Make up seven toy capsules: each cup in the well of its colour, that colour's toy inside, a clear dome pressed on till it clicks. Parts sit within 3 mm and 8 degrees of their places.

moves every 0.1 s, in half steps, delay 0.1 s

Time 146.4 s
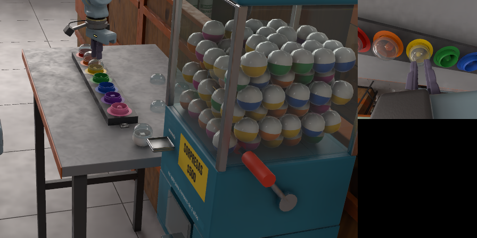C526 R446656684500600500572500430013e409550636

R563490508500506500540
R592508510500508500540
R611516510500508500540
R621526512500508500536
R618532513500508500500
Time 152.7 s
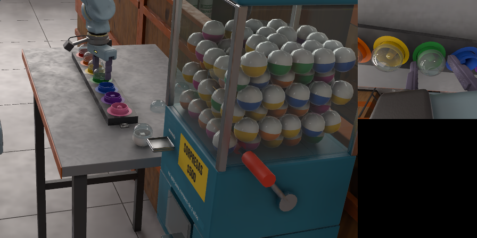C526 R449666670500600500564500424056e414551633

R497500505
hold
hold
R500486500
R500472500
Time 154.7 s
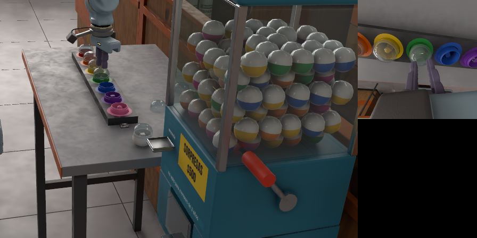C526 R452659666500600500564500424013e413547628

hold
R500508500
R500514500
R500516500
R500516500
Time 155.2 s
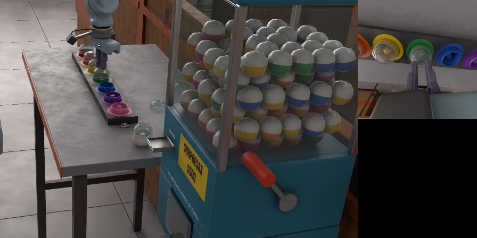C526 R452660666500600500564500424013e414547629

R500520500
R500524498
R500526498
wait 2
R500530498
R500534498
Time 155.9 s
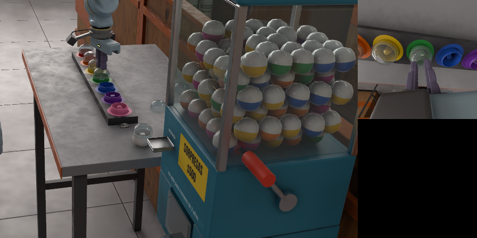C526 R452660666501600500564500423013e414548629

hold
hold
R500520498
R500508498
R500498498
R500492500
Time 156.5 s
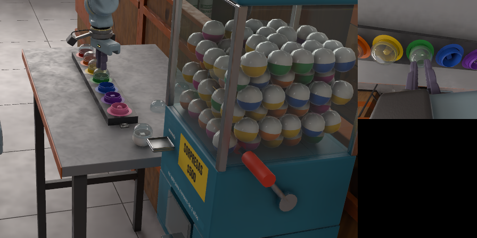C526 R452660666500600500564500424013e413547629

R504490501
R511494502
R534500505
R561502507500500500540
R591502513500500500540
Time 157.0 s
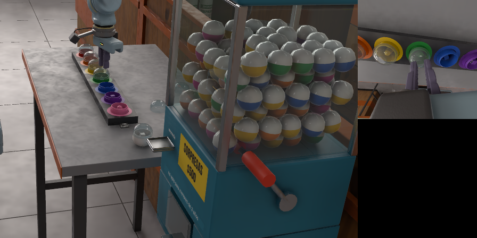C526 R457659667500600500565500424013e417550629

R610500515500500500540
R618502515500500500535
R620506514
R618512515
R618516515
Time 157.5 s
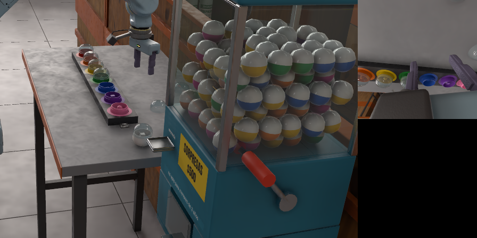C526 R487660671500600500565500424060e434566631

R605518513
R589516511
R561512509
R534508505
R511500504
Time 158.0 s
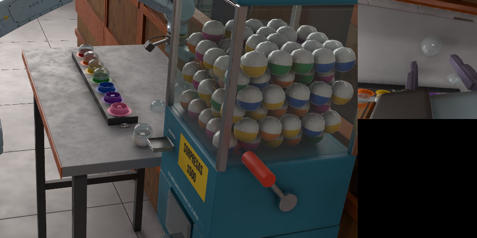C526 R510664674499600500565500424060e445586633

R504500501
hold
hold
R498514500
R496528501
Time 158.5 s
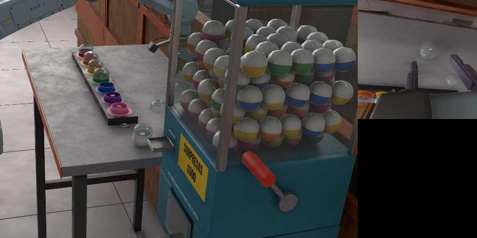C526 R511664674500600500565500424060e446587633

R498534500
R500532500
R500528500
R500526500
R502518498
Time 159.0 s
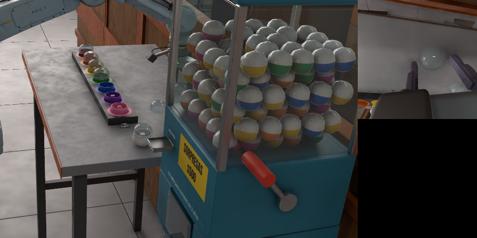C526 R511672674500600500565500424060e447590634

R505512495
R505506495
hold
hold
R500500500500500500487
hold
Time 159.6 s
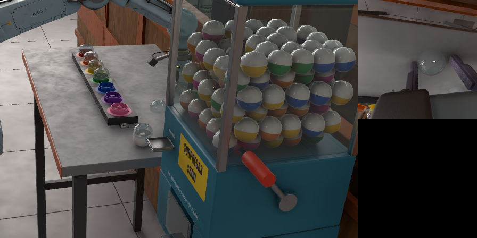C526 R512674673500600500565500424060e448592633

hold
hold
hold
R500500500500500500496
hold
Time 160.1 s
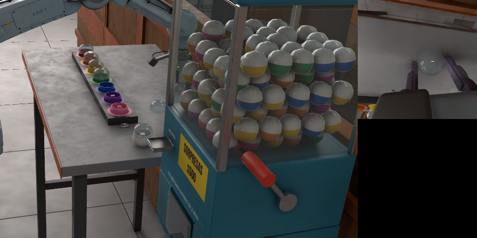C526 R512674673500600500565500424050e448592633

hold
R496490499
R489474496
R467450489
R442438480
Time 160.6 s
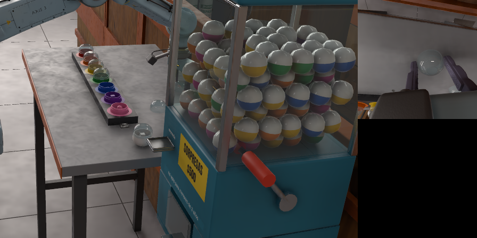C526 R510671672500600500565500424049e445585632

R420450471
R406474466
R397490461
R390496459
R384500456
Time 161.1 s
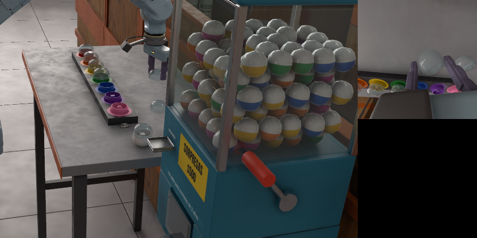C526 R486662664500600500564500424049e431559626

R386500458
R393500460
R406500466
R435502475
R464502487
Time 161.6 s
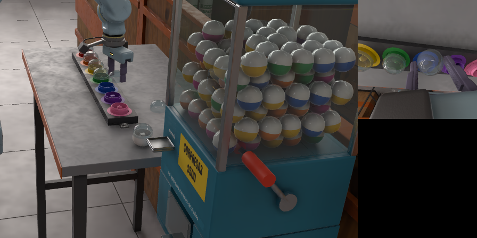C526 R458662653500600500564500423049e418546622

R487500495
hold
hold
hold
R502508500
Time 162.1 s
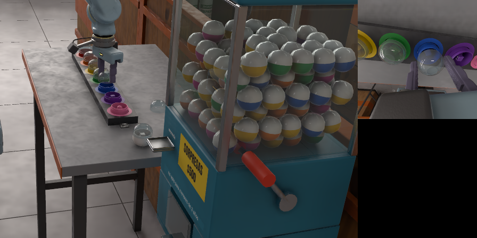C526 R455662652500600500564500423049e417546621

R502516500
R502518500
R500514500
R500512500
R500508500
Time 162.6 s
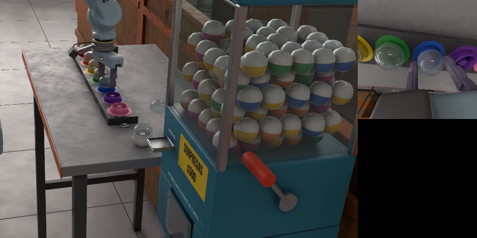C526 R456666652500600500564500423049e419548623

R500504500
R500504500500500500510
R500504500500500500507
hold
hold
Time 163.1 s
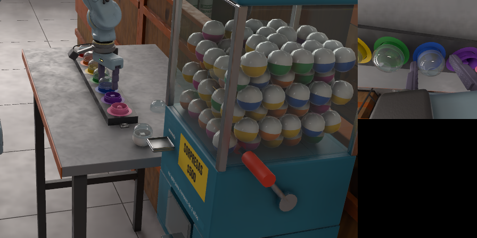C526 R456666652500600500564500423056e419548623

hold
R498498502
R497498505
hold
hold
hold
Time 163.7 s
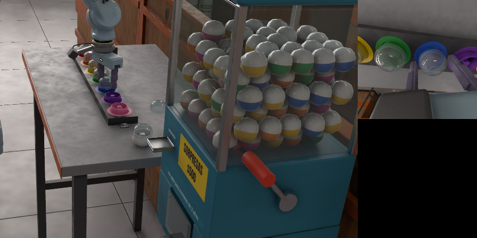C526 R455666652500600500564500423056e419548624

R500488500
R500474500
R502470498
R503472493500500500471
R508480488
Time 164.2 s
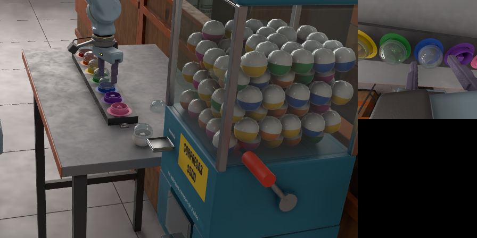C526 R456660652500600500564500423056e416545621

R511488485500500500462
R515496484
R513500487
R508502490
hold
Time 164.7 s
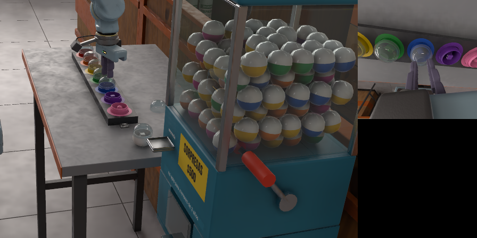C526 R459659648500600500564500423018e417544618

hold
R498500502500500500495
hold
R500500500
hold
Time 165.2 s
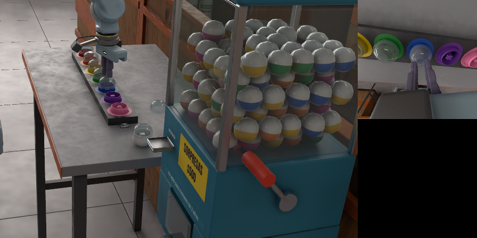C526 R458659648500600500564500423013e417544618

hold
R500508500
R500514500
R500518500
R500522500
R500530500
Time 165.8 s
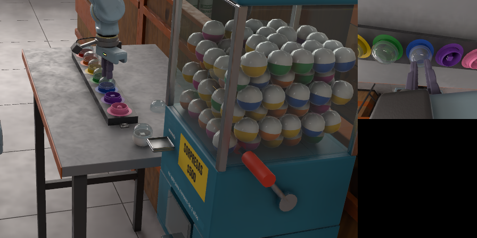C526 R459660648501600500564500423013e418545619

R500536500
hold
R500536500
hold
hold
R500522500
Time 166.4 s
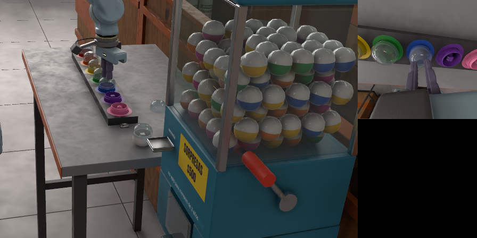C526 R459661648502600500564499423013e418545619

R500510498
R502496498
R505482497
R519482494
R538492487500500500540
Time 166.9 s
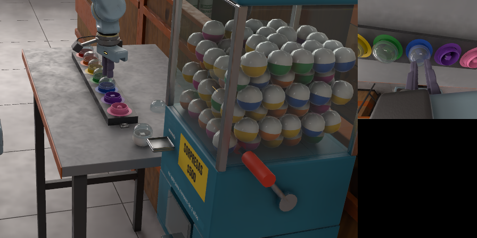C526 R460658648501600500564500423013e417544618

R565506479500500502540
R588512470500500502540
R599518466500500500535
R601522465
R587520468
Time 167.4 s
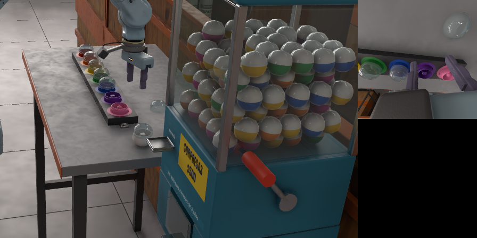C526 R483661640500600500565500424060e431553614

R578516472
R549510483
R525506492
hold
R502500500
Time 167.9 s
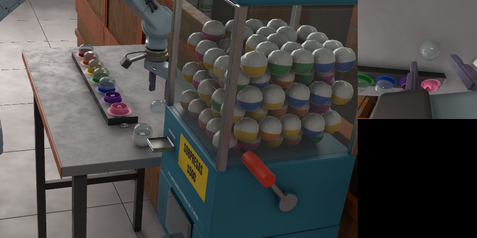C526 R495664636500600500565500424060e438559611

hold
R500500500
R500504500
R498514500
R498526498
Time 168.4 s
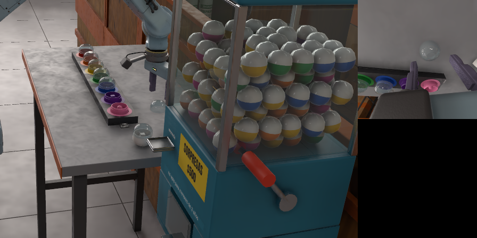C526 R495664636500600500564500424060e438559611

R500532500
R500532500
R500530500
R500526498
R503520495
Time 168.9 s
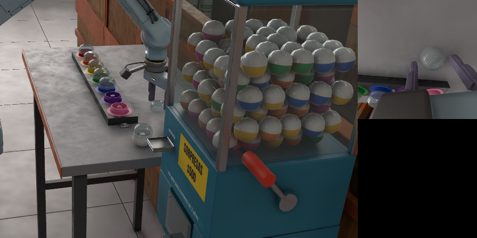C526 R495673635500600500565500424060e441564613

R505512495
R503506497
hold
R500500500
R500500500500500500487
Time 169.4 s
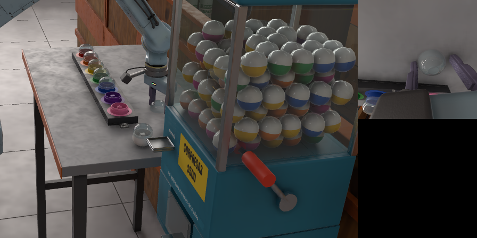C526 R495675635500600500564500424060e442565612

hold
hold
hold
hold
R500500500500500500496
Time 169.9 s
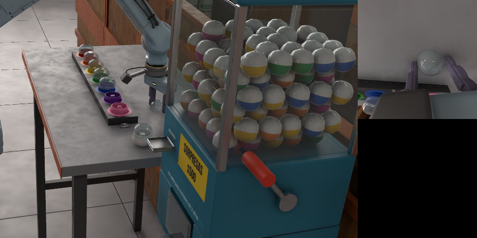C526 R495675635500600500564500424050e442565612

hold
hold
R495488495
R485474489
R466452475
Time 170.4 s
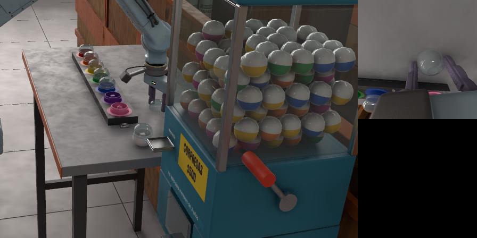C526 R494672634500600500564500424049e441563611

R444440461
R425452447
R417476441
R422492446
R432496454
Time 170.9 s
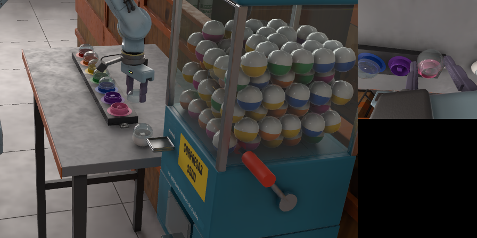C526 R475662620500600500564500423049e428547603

R457500471
R480502484
hold
hold
hold
